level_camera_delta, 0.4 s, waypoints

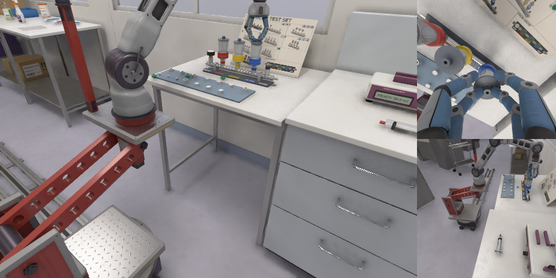R 229 248 1261, 1 100 0, 100 -1 3, 26, tips 18 -21 146, 18 21 147, -18 15 148, -18 -12 147. Base. Camera 1316, 0 55 83, 100 0 0

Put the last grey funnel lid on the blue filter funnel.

R500511500500500500501t500500500i500500500m500494498r500507497
